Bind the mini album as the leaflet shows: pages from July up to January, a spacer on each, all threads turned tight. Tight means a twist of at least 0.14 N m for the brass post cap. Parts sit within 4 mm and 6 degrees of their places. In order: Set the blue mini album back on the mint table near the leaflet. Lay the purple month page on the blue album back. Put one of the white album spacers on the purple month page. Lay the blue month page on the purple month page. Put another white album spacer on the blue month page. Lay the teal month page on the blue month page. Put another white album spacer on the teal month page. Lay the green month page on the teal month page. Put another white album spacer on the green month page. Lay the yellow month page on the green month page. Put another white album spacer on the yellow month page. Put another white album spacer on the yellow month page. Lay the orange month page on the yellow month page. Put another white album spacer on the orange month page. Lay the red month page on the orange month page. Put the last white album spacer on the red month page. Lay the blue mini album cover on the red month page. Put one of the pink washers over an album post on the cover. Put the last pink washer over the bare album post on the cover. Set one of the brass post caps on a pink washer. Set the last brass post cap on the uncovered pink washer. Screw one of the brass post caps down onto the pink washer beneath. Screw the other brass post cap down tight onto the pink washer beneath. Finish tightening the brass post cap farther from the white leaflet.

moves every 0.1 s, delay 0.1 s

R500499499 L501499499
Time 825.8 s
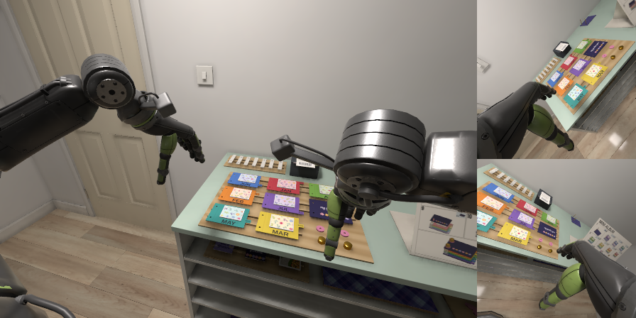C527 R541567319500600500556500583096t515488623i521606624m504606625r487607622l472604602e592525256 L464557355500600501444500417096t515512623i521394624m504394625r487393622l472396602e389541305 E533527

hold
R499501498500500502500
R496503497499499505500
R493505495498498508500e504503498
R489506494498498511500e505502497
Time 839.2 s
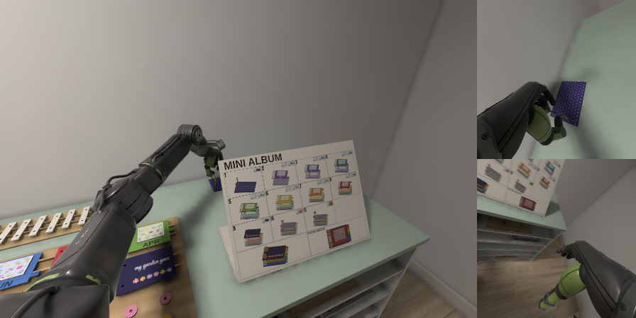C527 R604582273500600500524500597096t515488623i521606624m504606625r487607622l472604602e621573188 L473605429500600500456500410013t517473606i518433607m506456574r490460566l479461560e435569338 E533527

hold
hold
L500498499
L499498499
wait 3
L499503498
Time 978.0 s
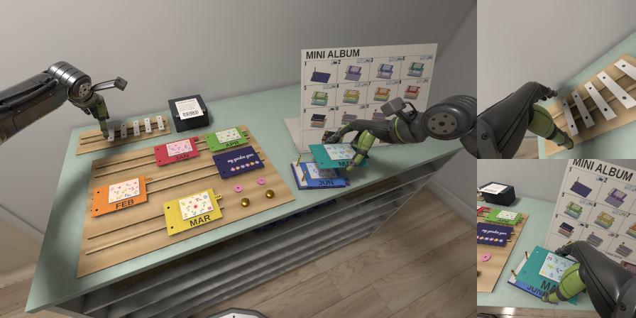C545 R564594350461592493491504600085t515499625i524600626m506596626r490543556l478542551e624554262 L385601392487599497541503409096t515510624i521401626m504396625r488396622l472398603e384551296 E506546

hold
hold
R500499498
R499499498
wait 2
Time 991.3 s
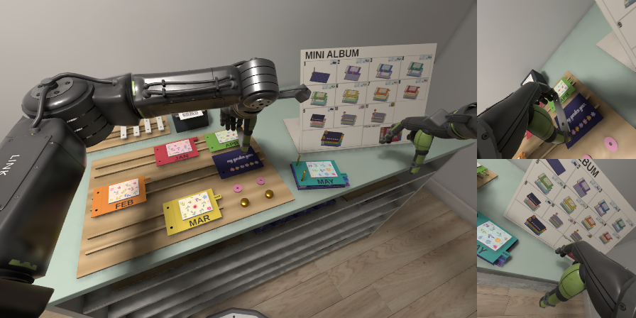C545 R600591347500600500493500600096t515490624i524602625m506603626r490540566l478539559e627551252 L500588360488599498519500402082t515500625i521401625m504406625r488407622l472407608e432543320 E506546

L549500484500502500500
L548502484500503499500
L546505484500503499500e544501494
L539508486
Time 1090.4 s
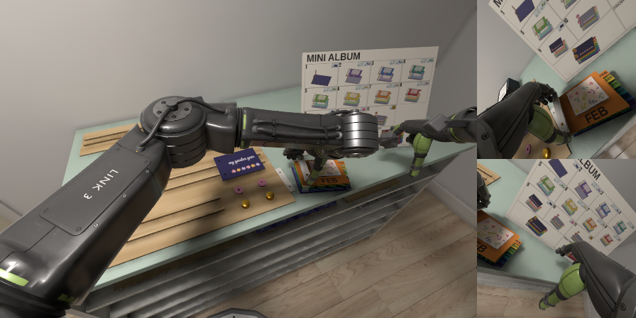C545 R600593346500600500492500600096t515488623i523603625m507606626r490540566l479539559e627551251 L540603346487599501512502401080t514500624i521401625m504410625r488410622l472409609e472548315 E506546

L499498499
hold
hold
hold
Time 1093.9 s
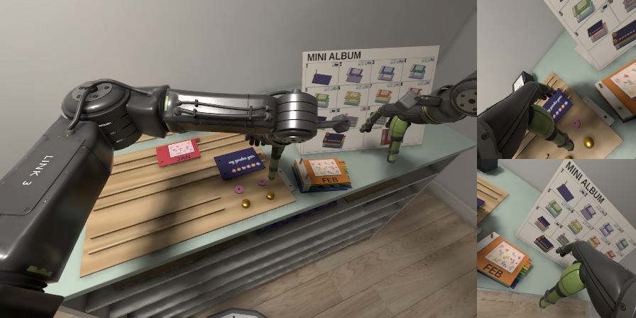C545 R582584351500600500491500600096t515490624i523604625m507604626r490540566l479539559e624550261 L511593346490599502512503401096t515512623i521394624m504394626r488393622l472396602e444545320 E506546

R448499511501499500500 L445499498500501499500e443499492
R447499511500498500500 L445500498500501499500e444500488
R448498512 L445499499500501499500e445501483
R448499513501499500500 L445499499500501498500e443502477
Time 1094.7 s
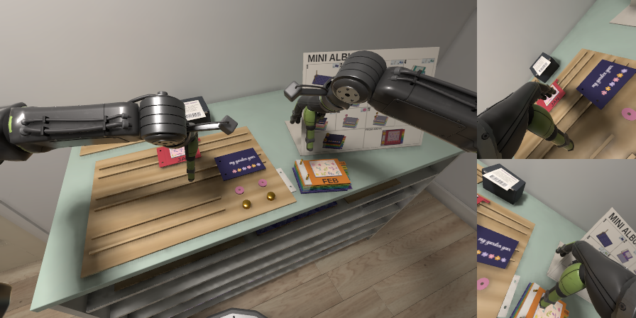C545 R537585362500600500487500599096t515490624i523604625m507604626r490540566l479539559e603547290 L463594345495600502509502400096t515512623i521394624m504394626r488393622l472396602e395546305 E506546

R449499512501499500500 L447499498500501499500
R449499512501499500500 L449498499500501499500
R450500512501499500500 L455498499
R450503511500498500500e454497517 L463499499500500499500
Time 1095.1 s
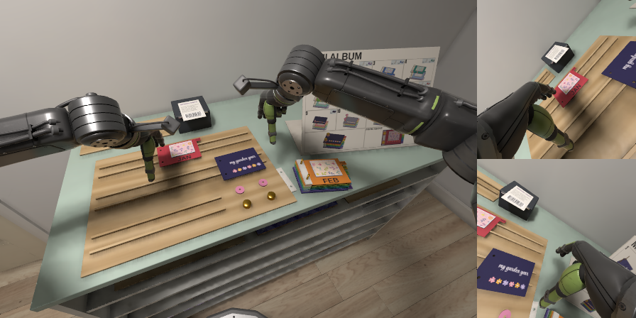C545 R514585368501600500486500599096t515490624i523604625m507604626r490540566l479539559e585546302 L440594345497600502507503400096t515512623i521394624m504394626r488393622l472396602e377548285 E506546

R452509511 L473499499
R454514511501499501500 L482498499
R456522510501499501500 L491498499
R461525509501499500500 L498499499501500500500
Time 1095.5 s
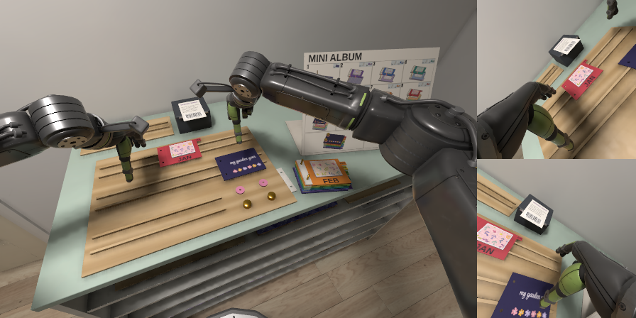C545 R493590374500600500483500599096t515490624i523604625m507604626r490540566l479539559e565547309 L429594345498600502507502400096t515512623i521394624m504394626r488393622l472396602e370549274 E506546

R467525508501499500500
R474521506501499501500 L501499499500500500500
R482516504 L502498499
R488511502
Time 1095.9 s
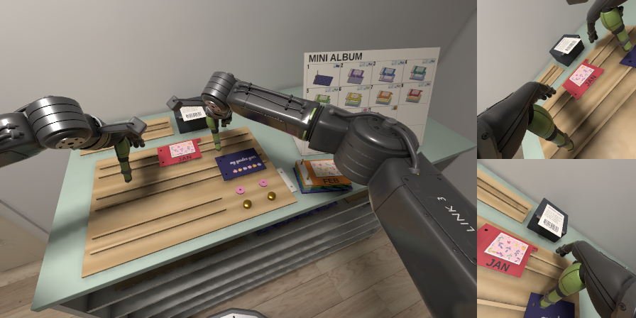C545 R479601377500600500482500598096t515490624i523604625m507604626r490540566l479539559e548553310 L429594345498600502507503400096t515512623i521394624m504394626r488393622l472396602e370549273 E506546

R494505501
hold
hold
hold
hold
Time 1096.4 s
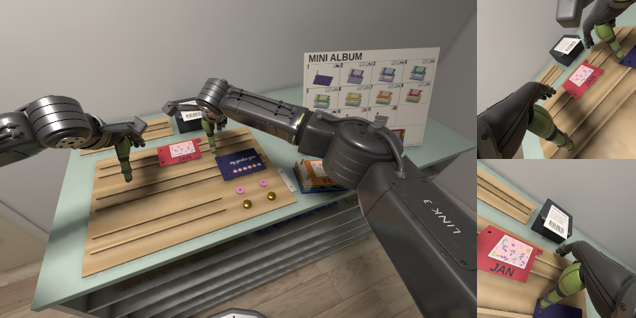C545 R476604378500600501482499598096t515490624i523604625m507604626r490540566l479539559e544555309 L429594345498600503507503400096t515512623i521394624m504394626r488393622l472396602e370549273 E506546

hold
R502499499 L502499499
hold
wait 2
B500500505
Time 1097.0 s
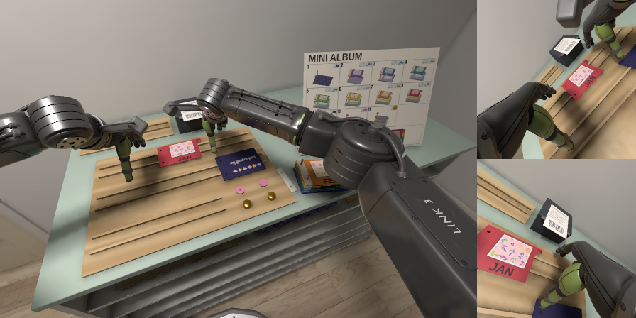C545 R477604378500600501482499598096t515490624i523604625m507604626r490540566l479539559e544555309 L430594345498600503507503400096t515512623i521394624m504394626r488393622l472396602e370549273 E506546

B500500519
B500500537
R500498498 B500500548
B500500549
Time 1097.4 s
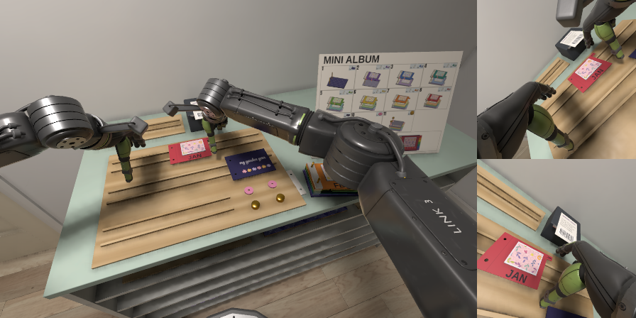C545 R476604378500600501482499598096t515490624i523604625m507604626r490540566l479539559e546555308 L430594345498600502507503400096t515512623i521394624m504394626r488393622l472396602e371549275 E506546

B500500539
B500500521
hold
hold
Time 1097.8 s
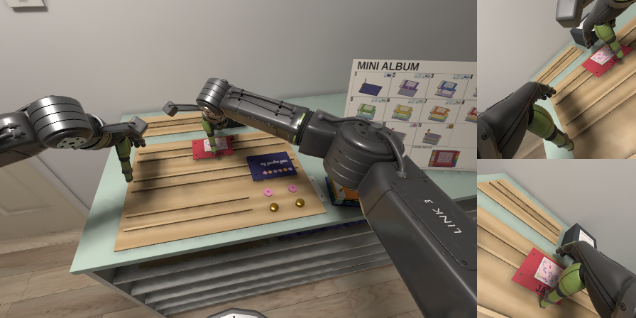C545 R477603378500600501482499598096t515490624i523604625m507604626r490540566l479539559e545555309 L430594345498600503507503400096t515512623i521394624m504394626r488393622l472396602e370549273 E506546

hold
hold
hold
hold
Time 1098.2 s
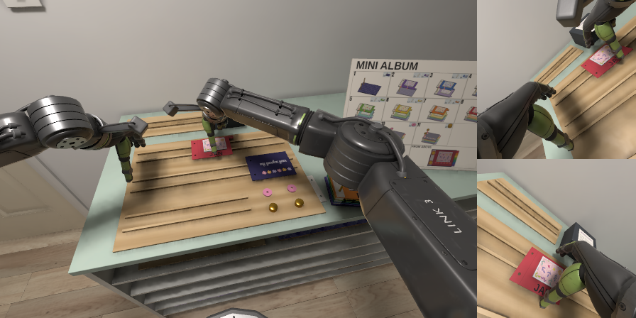C545 R477604378500600501482499598096t515490624i523604625m507604626r490540566l479539559e544555309 L430594345498600503507503400096t515512623i521394624m504394626r488393622l472396602e370549273 E506546

hold
R501504499
R500511498500499500500
R500515498
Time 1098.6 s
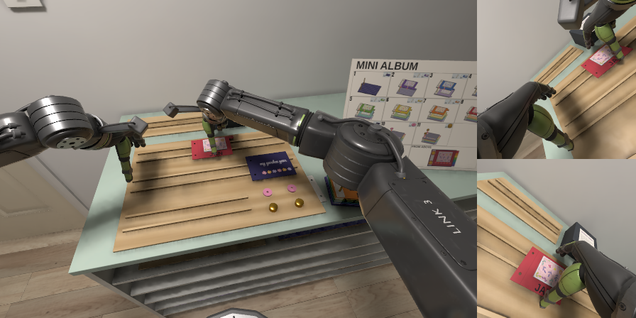C545 R477605378500600501482499598096t515490624i523604625m507604626r490540566l479539559e544556309 L430594345498600503507503400096t515512623i521394624m504394626r488393622l472396602e370549273 E506546

R501515499501499500500
R501512499
R501509498
R501504499
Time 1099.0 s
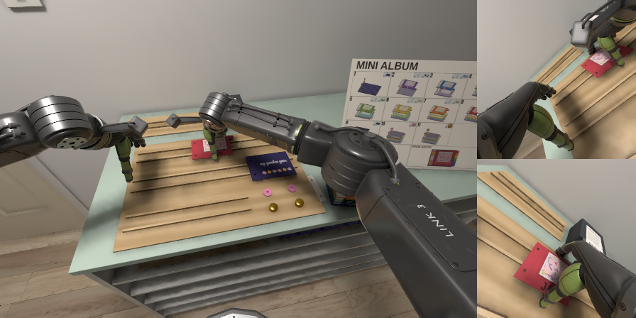C545 R476612378500600501481499598096t515490624i523604625m507604626r490540566l479539559e544559309 L430594345498600503507503400096t515512623i521394624m504394626r488393622l472396602e370549273 E506546

hold
hold
Rt500507501i500493501m499495500
Rt500513501i500487501m500489500
Ri500488500
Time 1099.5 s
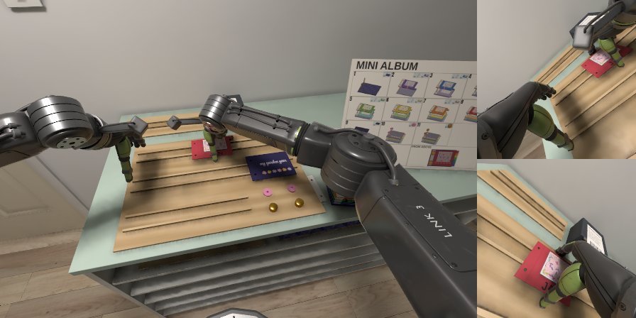C545 R476612378500600502481498598096t515491624i523602625m507604626r490540566l479539559e544560309 L430594345498600503507503400096t515512623i521394624m504394626r488393622l472396602e370549273 E506546

Rt500503501i500502500m499500500
Rt500503502i500500501m500503500
Rt501508501i500497501m499500500r500500497l501500498
R501499499t501510502i500493501m500496500
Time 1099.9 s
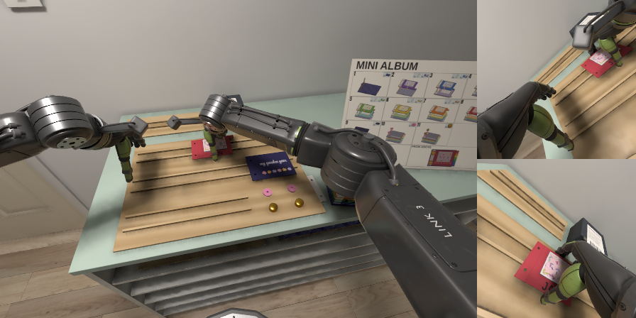C545 R476612378500600501481499598089t515495625i524599626m506599625r490540566l479539559e544560309 L430594345498600503507503400096t515512623i521394624m504394626r488393622l472396602e370549273 E506546

R501491499r500500497l501501497
R502482499t500510501i499492501m500494500r500500497l501500497
R504471498r500500497
R509463496500501500500r500500497l500500498
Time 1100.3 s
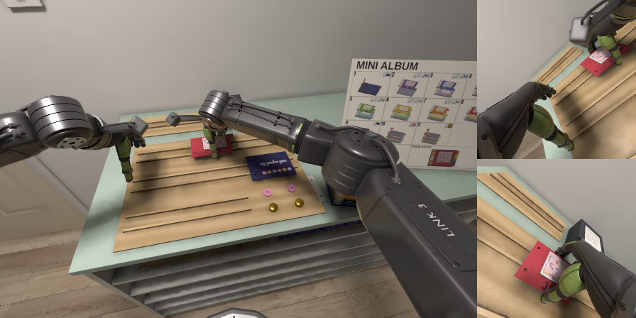C545 R477609378500600501481499598087t515497625i524598626m506598625r490540562l479539556e545559309 L430594345498600502507503400096t515512623i521394624m504394626r488393622l472396602e370549273 E506546

R521460492t501511502r500500497l500500498e522478502
R533464488500502500500e535479500
R544475485i500494501m500497501r500501497l500501498e544487498
R551488483499502500500e550496494
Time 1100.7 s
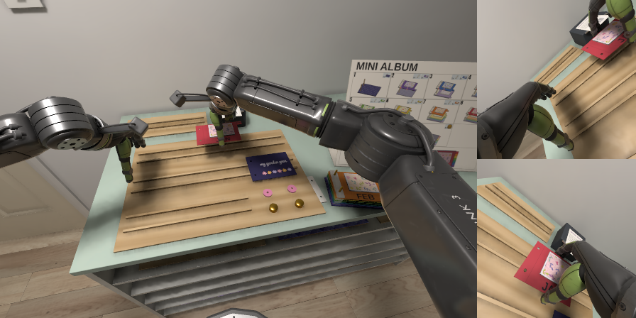C545 R485594375500600502482498598086t515496625i523597626m506597625r491540559l479539554e555551310 L430595345498600503507503400096t515512623i521394624m504394626r488393622l472396602e370550273 E506546

R554496482499502500500e552501490
R554497482500502500500m500496500r499501499l500501499e553500485
R554500482499502500500e548502483
R554500481499502500500e549503478
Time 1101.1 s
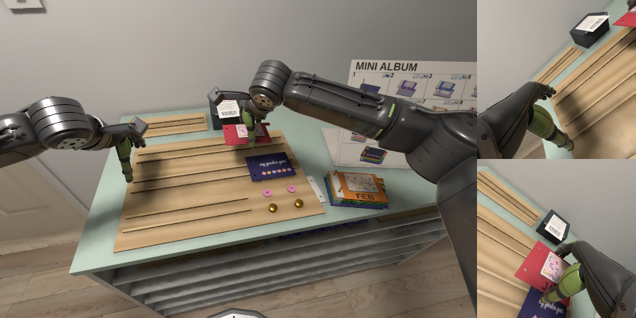C545 R507590368500600502485498599086t515496625i524597626m506598626r490541557l479540552e578549305 L430594345498600503507503400096t515512623i521394624m504394626r488393622l472396602e370549273 E506546

R553499482500502500500t500510501i499493501r500502499l500501499e545502476
R554500481500502500500e544502472
R553499482499502500500e542501469
R553500482499502500500
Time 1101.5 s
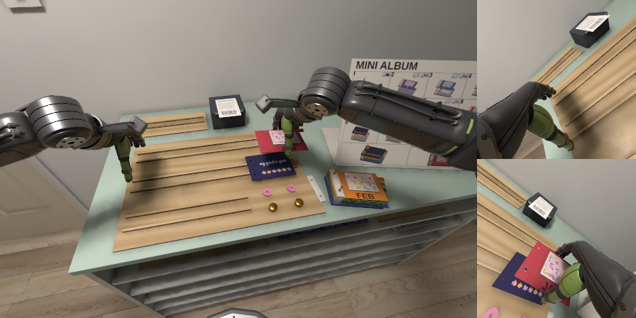C545 R530590360500600502488498599086t515496625i523597626m506598626r490542556l478542551e599550294 L429594345498600503507503400096t515512623i521394624m504394626r488393622l472396602e370549273 E506546

R552500482
R550502483500502500500
R544504485
R535507488499501500500
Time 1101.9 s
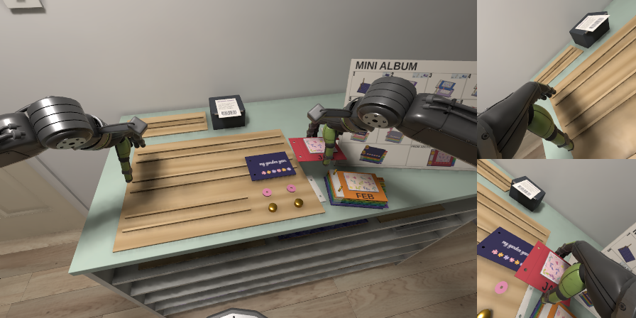C545 R553591352500600502491498600086t515496625i523597626m506597626r490543556l478542551e614552279 L429594345498600503507503400096t515512623i521394624m504394626r488393622l472396602e369550273 E506546

R526508491
R517507494500501500500
R508504496
hold
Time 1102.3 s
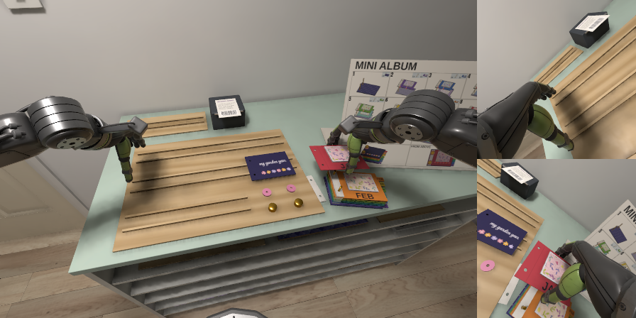C545 R565595348500600501493499600086t515496625i523597626m506597626r490543556l478542551e620554269 L429594345498600503507503400096t515512623i521394624m504394626r488393622l472396602e369549273 E506546

R500499499
hold
B500500499
B500500489
B500500472
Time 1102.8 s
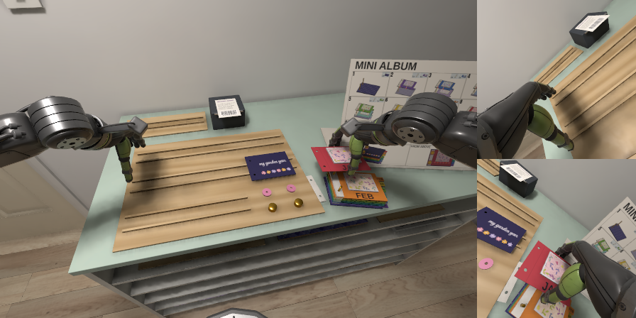C545 R565595348500600501493499600086t515496625i523597626m506597626r490543556l478542551e621554269 L429594345498600503507503400096t515512623i521394624m504394626r488393622l472396602e369550273 E506546

B500500456
B500500449
B500500454
R500499499 B500500469
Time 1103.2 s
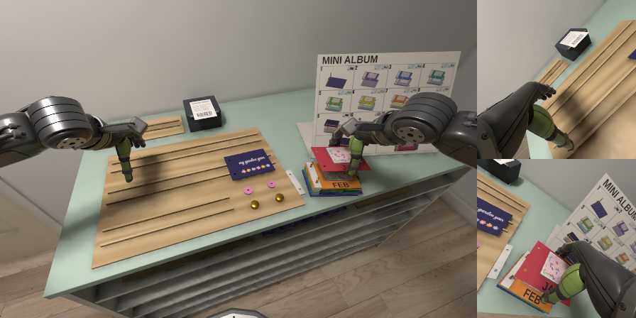C545 R565595348500600501493499600086t515496625i523597626m506597626r490543556l478542551e620554271 L429594345498600503507503400096t515512623i521394624m504394626r488393622l472396602e369549271 E506546

B500500487
hold
hold
hold
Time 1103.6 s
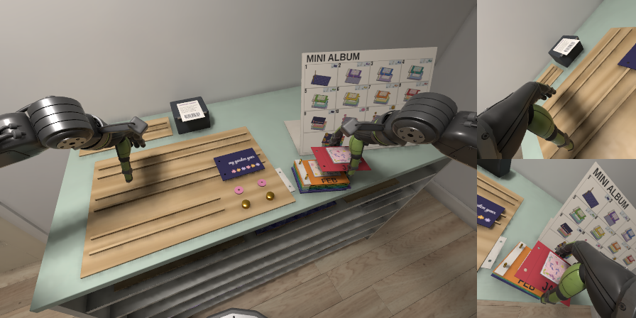C545 R565595348500600502493498600086t515496625i523597626m506597626r490543556l478542551e621554269 L429594345498600502507503400096t515512623i521394624m504394626r488393622l472396602e369549273 E506546

hold
R499499499
R494500498500500499500
R488502498500500498500
R483504498500500498500
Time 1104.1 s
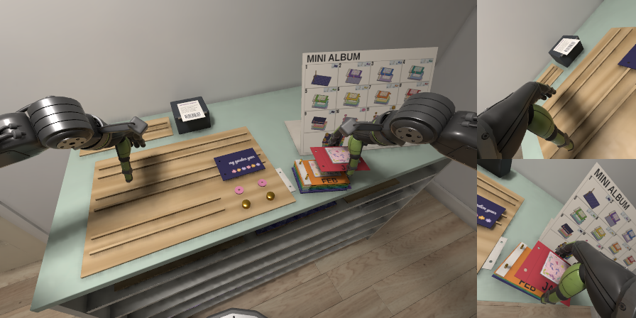C545 R564595348500600501493499600086t515496625i523597626m506597626r490543556l478542551e620554270 L429594345498600503507503400096t515512623i521394624m504394626r488393622l472396602e369550273 E506546

R480506497499499498500
R486507498499500498500
R493508499
R498507499
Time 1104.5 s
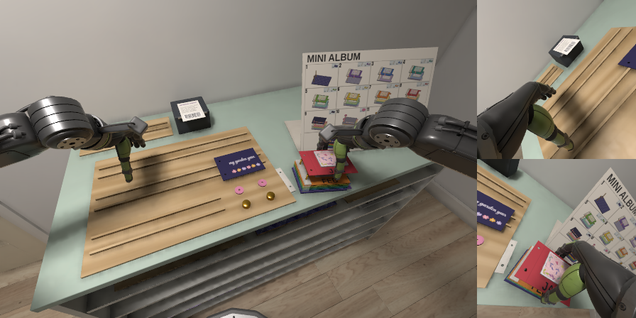C545 R557598348504600500493500600086t515496625i523597626m506597626r490543556l478542551e617555275 L429594345498600502507503400096t515512623i521394624m504394626r488393622l472396602e370549273 E506546

R500506498
R501505499
R500505499
hold
